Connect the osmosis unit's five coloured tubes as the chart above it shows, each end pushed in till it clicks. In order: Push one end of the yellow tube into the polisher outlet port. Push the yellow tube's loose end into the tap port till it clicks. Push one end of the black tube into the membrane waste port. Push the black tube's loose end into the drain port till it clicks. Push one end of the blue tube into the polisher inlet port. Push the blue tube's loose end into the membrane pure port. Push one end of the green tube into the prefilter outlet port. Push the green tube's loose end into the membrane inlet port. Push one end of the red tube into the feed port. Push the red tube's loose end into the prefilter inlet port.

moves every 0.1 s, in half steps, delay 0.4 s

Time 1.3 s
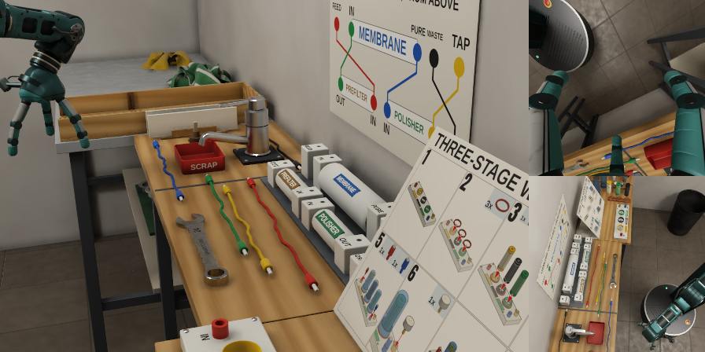C519 R377601614500600500571500571148t500416653i573542653m427542653e358519574

hold
R512502507505498496500t500506500i495497500m505497500
R530504517514496492500t500512500i490494500m510494500
R557502526527490486500t500511500i490494500m510494500
R585500530536484482500t500509500i491495500m509495500
R604490517537476477500t500506500i491495500m509495500
R610480492531468477500t500505500i491495500m509495500
R601474461519462480500t500505500i491495500m509495500
R587472434508460485500t500507500i491495500m509495500
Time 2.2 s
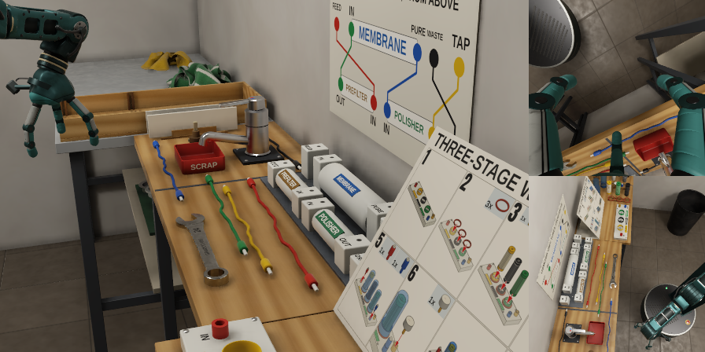C519 R389601620508598518565481574125t500429653i561535653m439535653e360521570

R571470414499462488500t500508500i490494500m510494500
R561468400493464491500t500508500i490494500m510494500
R553468394492466492500t500508500i490494500m510494500
R551468392491466490500t500508500i490494500m510494500
R550466390490466486500t500508500i489494500m511494500
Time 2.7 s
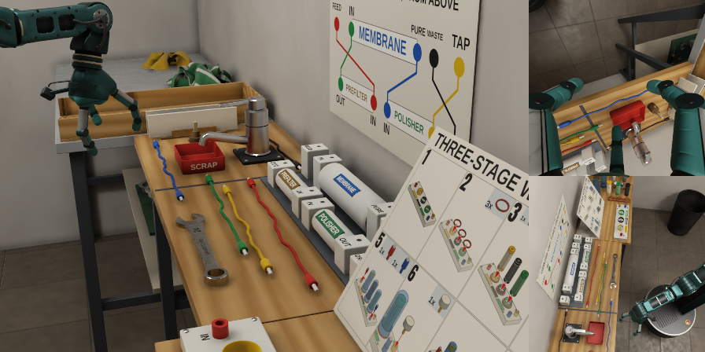C519 R414594608513592536534461586097t500439653i547527653m453527653e365527557

R548464389489468484500t500510500i489494500m511494500
R541464387487470483500t500512500i489493500m511493500
R537464386483470484500t500512500i489493500m511493500
R530464386479472483500t500513499i495497499m506497499
R526462385477474484500t500513499i495497499m505497499
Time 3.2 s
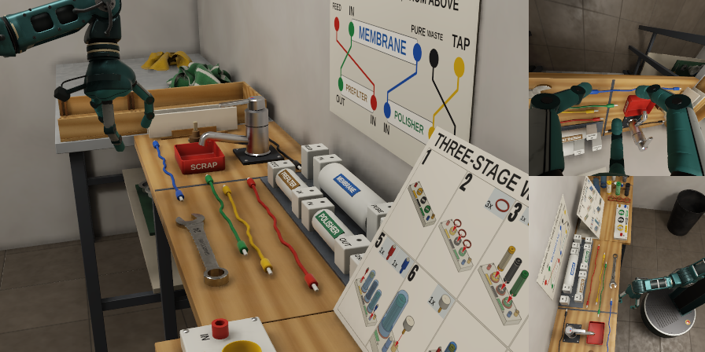C519 R427585579512594533502467594064t500453653i532518653m468518653e364533543

R518460385473476487500t500513500
R511458385472478489500t500504498i491495497m509495497
R503458385468482490500t500515493i476486487m524486487
R496456383467484493500t500502499i498499499m502499499
R489454385465486495500t500512497i490494495m509495495
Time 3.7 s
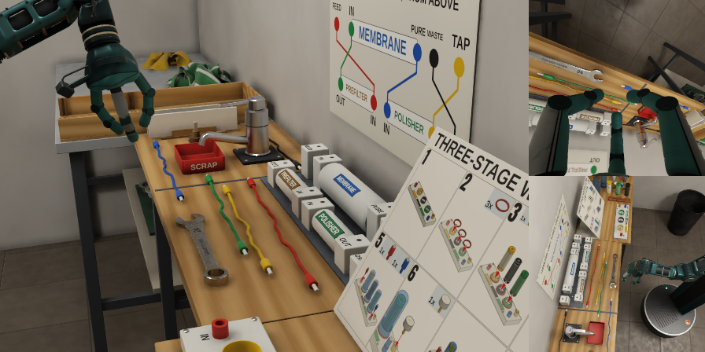C519 R435575548519596519475486596033t500473652i521512652m479512652e361537533

R483452386464488498500t500495504i512507506m487507506
R476450391464490498500
R470450394463492500500
R467452403466496503500i505503502
R467456418470498504500
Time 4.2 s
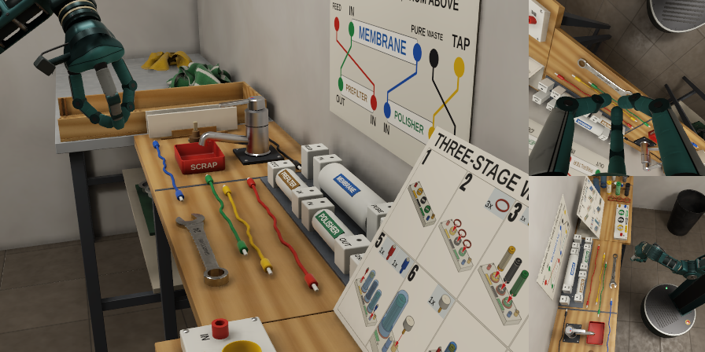C519 R434563517523597493461515591008t500484649i509505647m491505647e355540526

R472464435476500505500
R477474455482500503500
R486484473488500501500
R492492486
R496498495496500501500
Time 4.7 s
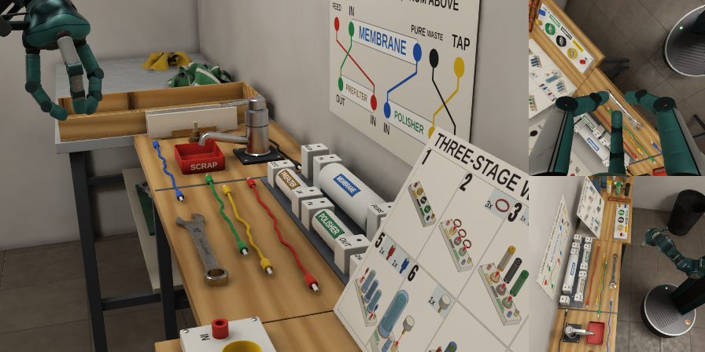C519 R425551492521592468457538582029t500477652i519511652m480511652e350541522

R500500500
hold
hold
hold
R500502500
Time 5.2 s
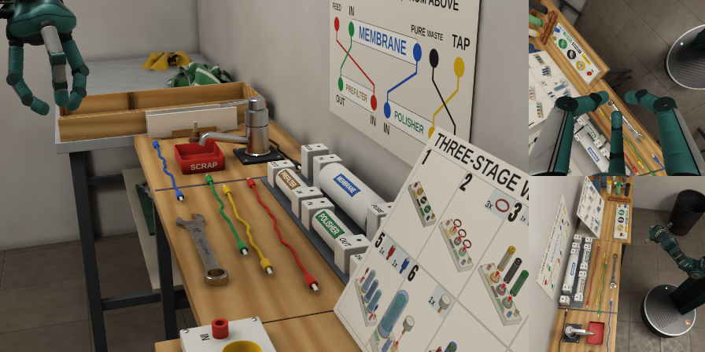C519 R423549488521590462456543579029t500477652i520511652m480511652e349542522

R500512500e502512499
R500524500e502526499
R500536500e502538499
R500544500e500542500
R500556500e494546500
R500554500e496544499
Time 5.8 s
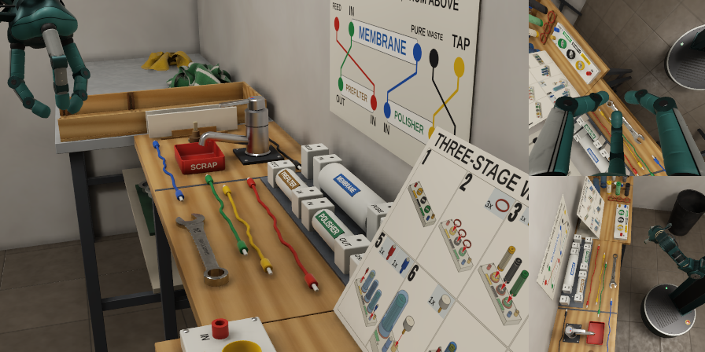C519 R423551488521590462456543579029t500477652i520511652m480511652e349544522

R500546500e498542501
R500538500e502540499
R500540500e502540499
R500542500e500542500
R500544500e500542500
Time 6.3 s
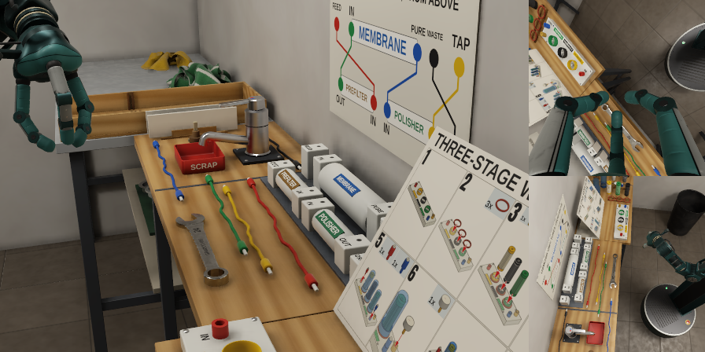C519 R423564488521590462456543579029t500477652i520511652m480511652e348556522

R500540500e502542499
R500538500e502542499
R500538500e502542499
R500542500e500542500
R500542500e500542500
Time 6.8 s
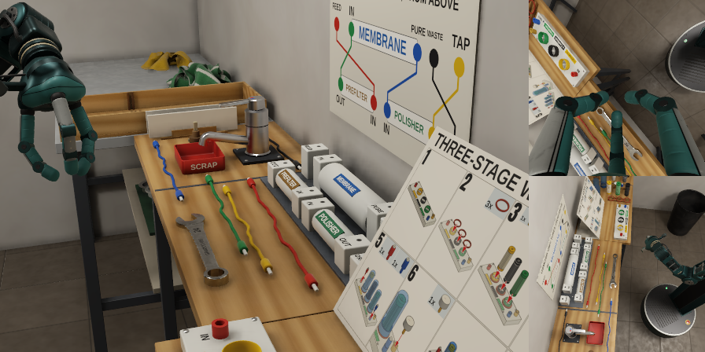C519 R423575488521590462456543579029t500477652i520511652m480511652e348567522

R498542501e500542500
R498542501e500542500
R500538500e504542499
R500530500e510540499
R500516500e508526500
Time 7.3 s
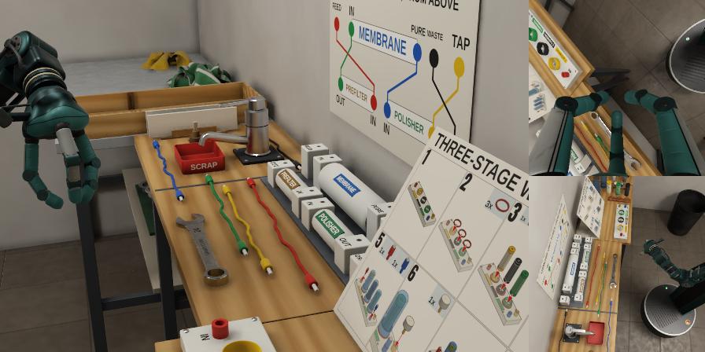C519 R423586488521590462456543579029t500477652i520511652m480511652e348578522

hold
hold
hold
hold
hold
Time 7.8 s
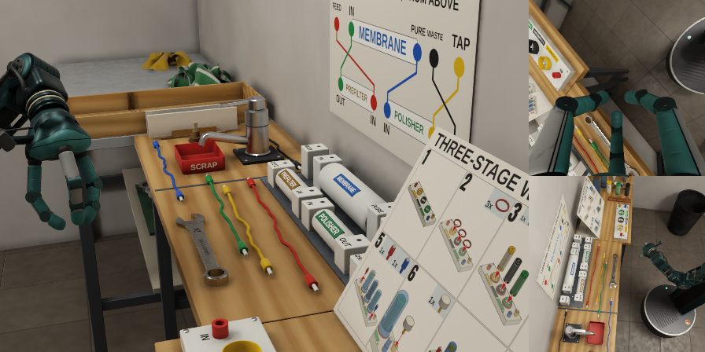C519 R423592488521590462456543579029t500477652i520511652m480511652e349586522

B502500499
B509500496
B520500490
B531500484
B541499479
B550499475
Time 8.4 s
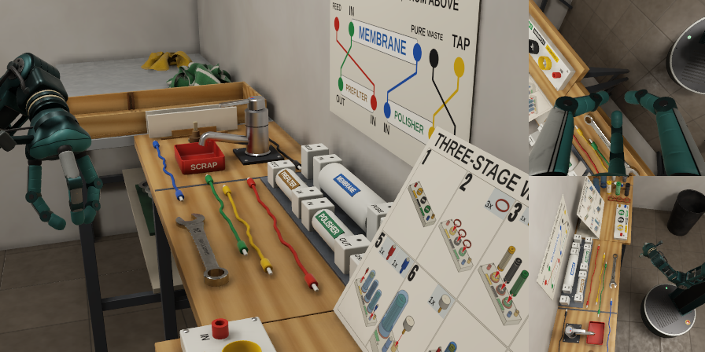C519 R423592488521590462456543579029t500477652i520511652m480511652e350586523

B558499472
B563498470
B567498467
B569498467
B569498468
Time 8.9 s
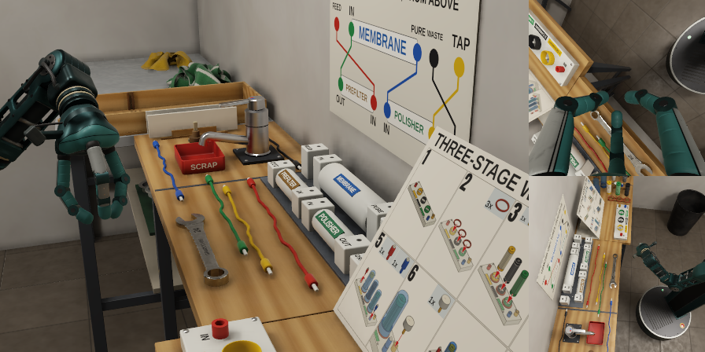C519 R436592495518590461462543582029t500477652i520511652m480511652e368586535

B566498468
B563498470
B557498473
B550499476
B542499481
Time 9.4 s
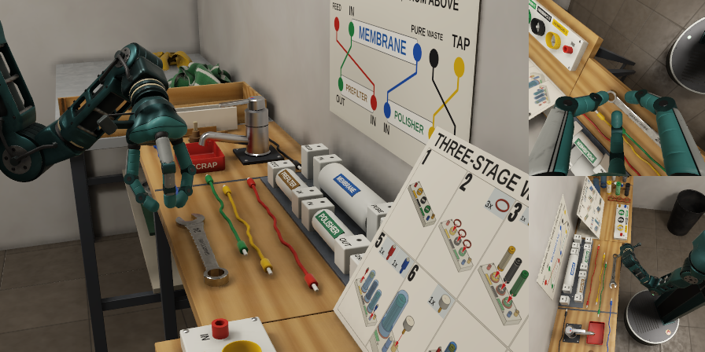C519 R461593504513590459472543586029t500477652i520511652m480511652e398586552

B532499485
B521499490
B510500496
hold
hold
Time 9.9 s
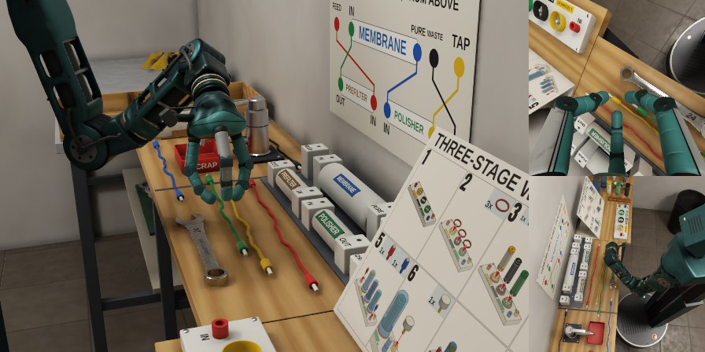C519 R480593508509590458480543588029t500477652i520511652m480511652e419586561

hold
hold
hold
Rt500516499i494497500m506497500
Rt500529487
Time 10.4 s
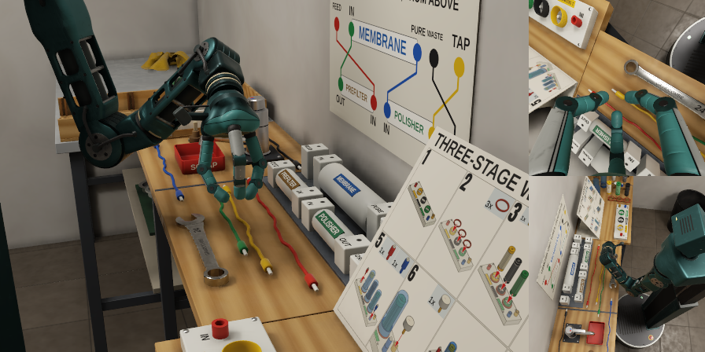C519 R482593509509590458481543588029t500477652i520511652m480511652e422586562

Rt500531483m505497500
Rt500523483
Rt500512491
hold
hold
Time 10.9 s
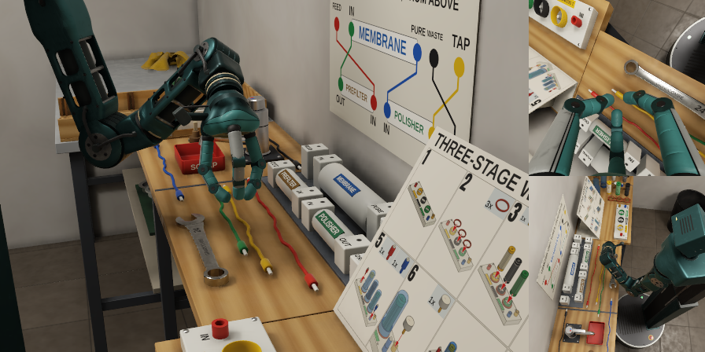C519 R483593509509590458481543588007t500499645i515509653m485509652e422586562

hold
Rt500501497
Rt500502495
hold
Rt500501497
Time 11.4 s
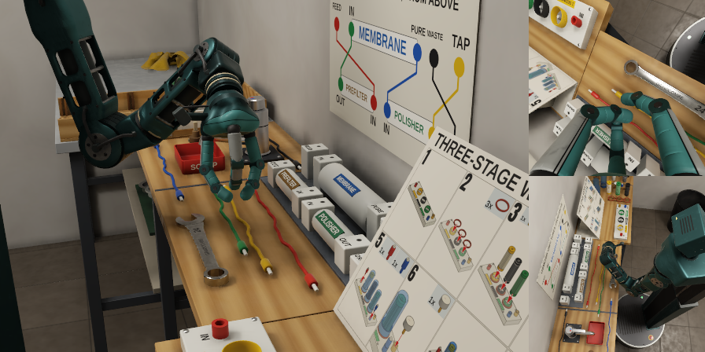C519 R483593509509590458481543588015t500516633i514508652m486508652e422586562

R504504505
R524528533
R543556557502498499500
R543584536
R532594497500498500500
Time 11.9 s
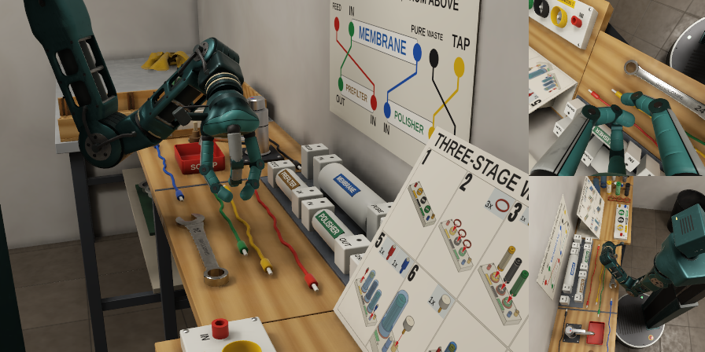C519 R483593509509590458481543588017t500518627i514508652m486508652e422586562

R516566483t500499501
R506528490
Rt500499501
Rt500500501
Rt500500502
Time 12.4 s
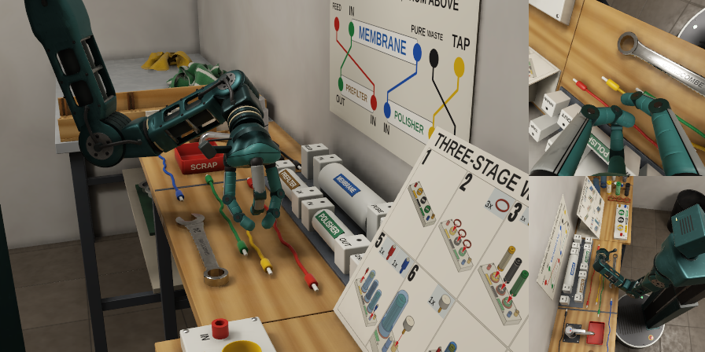C519 R492611514509590458480543588017t500518627i514508652m486508652e420586564

Rt500500502
R499502498498500499500t500499502
R500518494489500497500t500500501
R502536491482500497500t500501498
R503540487487500497500
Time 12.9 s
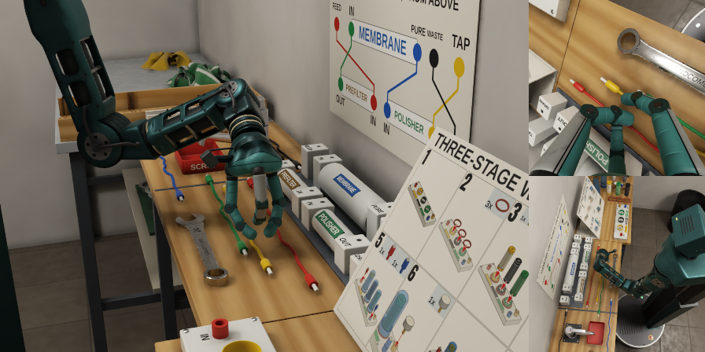C519 R492612514509590458480543588016t500517630i514508652m486508652e420586564

R504534484
R502526485
R501518489
R500508494
R501504498t500499501
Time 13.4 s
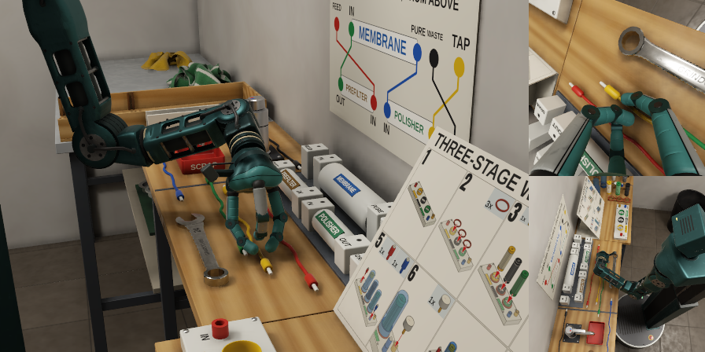C519 R492619511511586450481551584017t500518628i514508652m486508652e418587565

Rm499500501
Rt500499502i502501502m499501502
hold
Ri503502502m497502502
Rt500501498i492495499m508496499
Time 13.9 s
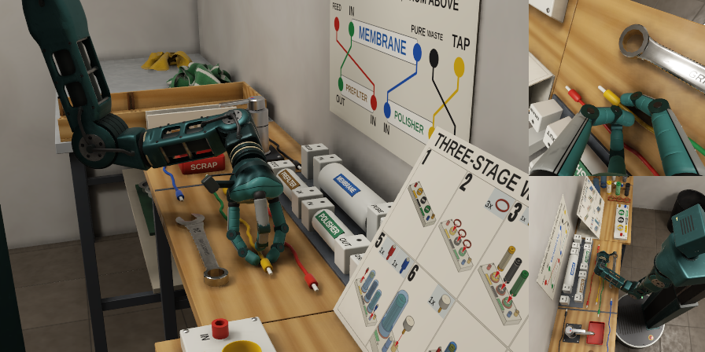C519 R492621510511586450481551584015t500517629i513508652m487508652e418587565

Ri480488487m521488487
Ri481489488m519489488
Rt500500499i485492490m515492490
Ri486492491m513492491
Ri487492491m513492491
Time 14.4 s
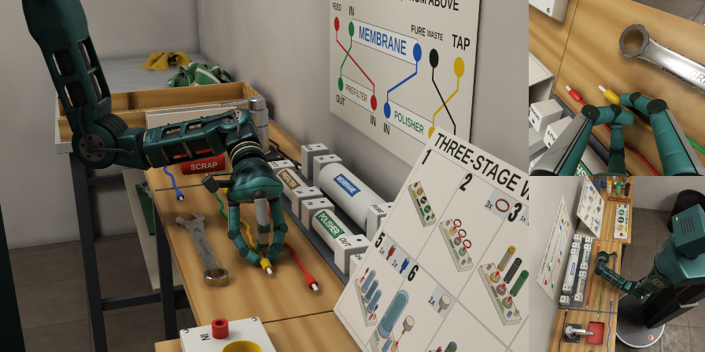C519 R492622510511586450481551584009t500518629i509505652m491505652e418587565

Rt500500501i487492492m512492492
hold
hold
hold
hold
hold
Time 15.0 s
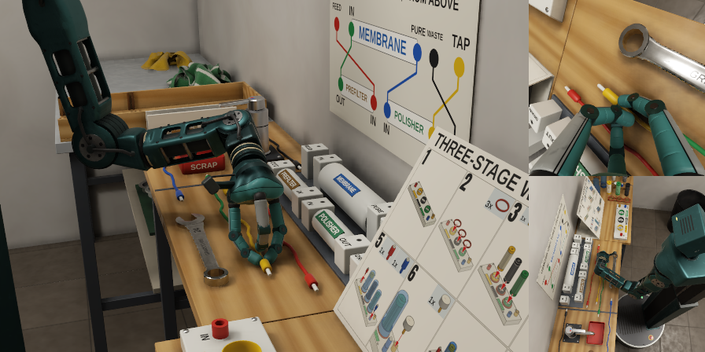C519 R492622509511586450481551584009t500518629i509505651m492505651e418587565

hold
hold
hold
hold
hold
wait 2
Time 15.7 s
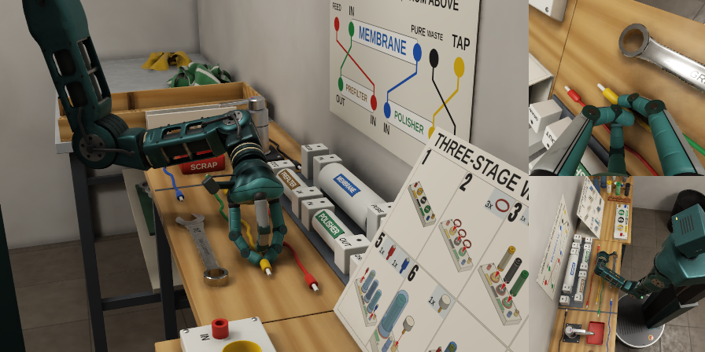C519 R492622509511586450481551584009t500518629i509505651m492505651e418587565

hold
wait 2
R500474500
R501444496504504501500
R499412482516512500500
R496394464529516498500
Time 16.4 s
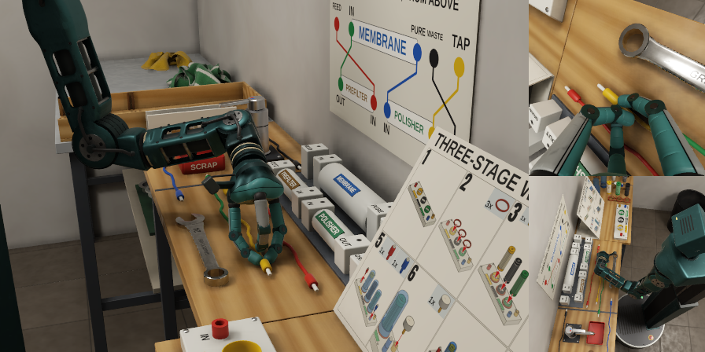C519 R492622509511586450481551584008t500518629i509505651m492505651e418587565

R493396438531514491500
R493410415525510485500
R493422400519502478500
R494430396515496473500
R494442398514492469500
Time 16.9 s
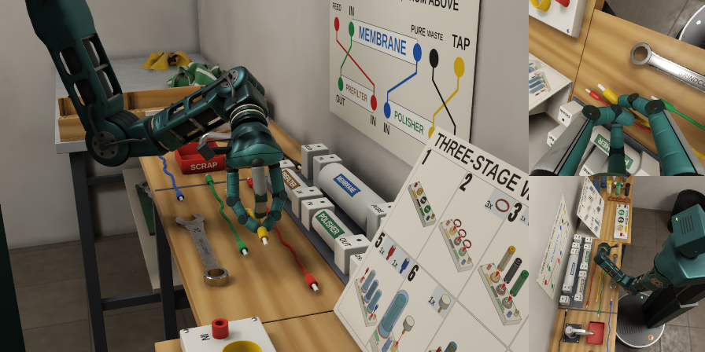C519 R492600503510593464490537593008t500518629i509505651m492505651e428583558

R500454404516488467500
R507468415520486467500
R514480425526488468500
R521492442535490469500
R527500461542492472500
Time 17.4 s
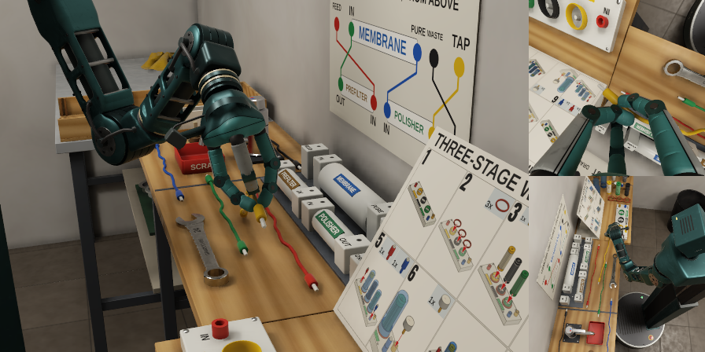C519 R491583477534592480494523597009t500518629i509505651m492505651e433577539

R532506487545498475500
R535512507548502480500
R536516523550504484500
R536516533551506488500
R535516542549510490500
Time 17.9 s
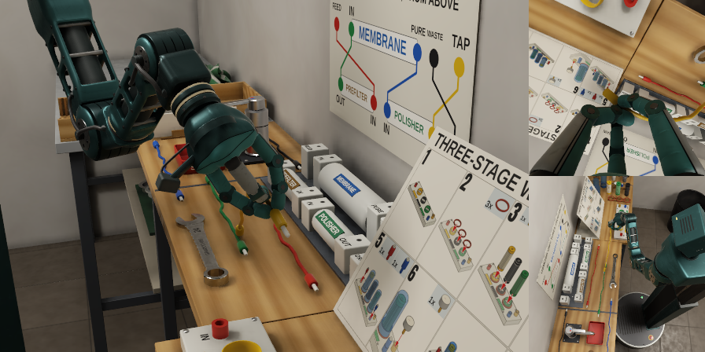C519 R497581464558581512489493599009t500518629i509505651m492505651e431568522

R532514549550512492500
R532514553551514496500
R532512553549516499500
R532508553548520499500
R530508554548522501500
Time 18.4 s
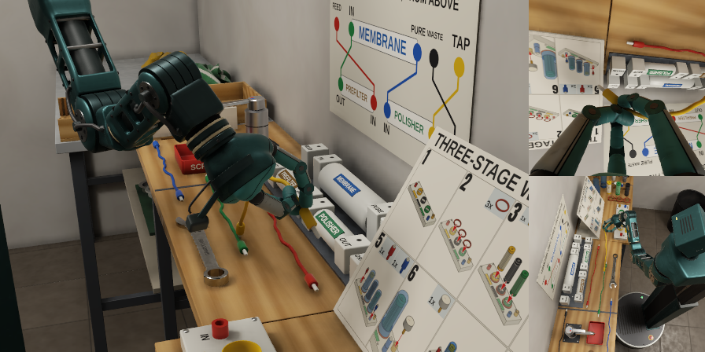C519 R507585474568561541492451587008t500518629i509505651m492505651e433565518

R532508555547522505500
R536508554544522510500t500500499
R542510553541522520500
R545516550535520528500
R545520541524514533500t500500501
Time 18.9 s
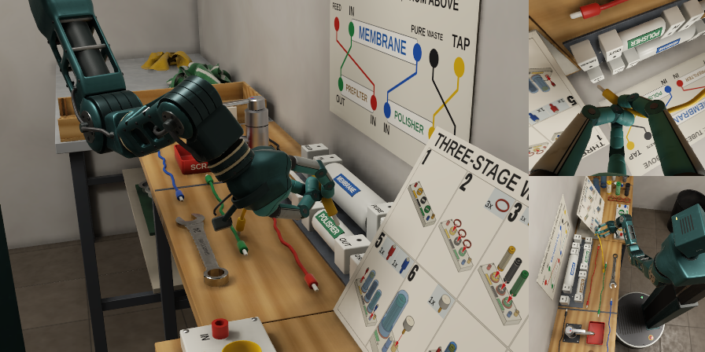C519 R516587489576540550506418557009t500518629i509505651m492505651e435566521

R540526532514510534500
R531532521505504526500t500499501
R518534512500502516500
R508524506
R503510503499500502500
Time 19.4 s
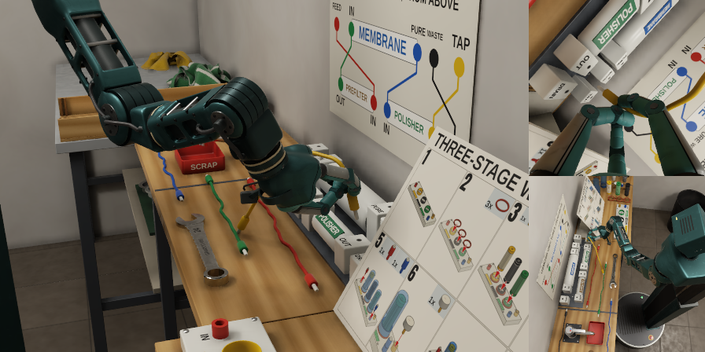C519 R527592500575545549534411531009t500518629i509505651m492505651e444562524

hold
hold
R500500500
hold
R498502501
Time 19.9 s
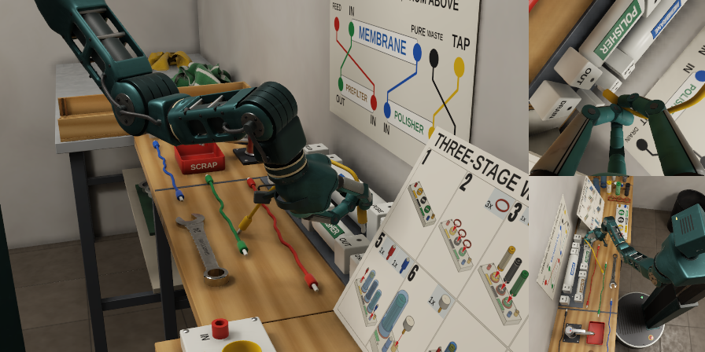C519 R529597502571551548541414531008t500517629i509505651m492505651e447560524

R494506502499500502500
R490512503497500503500
R493514504497500503500
R499514502
R500510500
R500508500
R501506498
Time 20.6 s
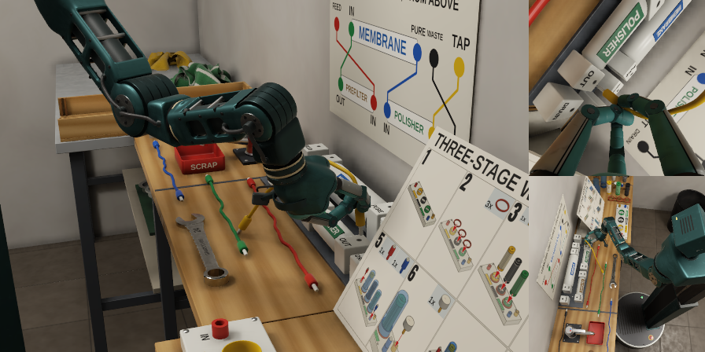C519 R528599502570553548542415532008t500517629i509505651m492505651e447561525

R503502497
R503500497
R501500498
hold
hold
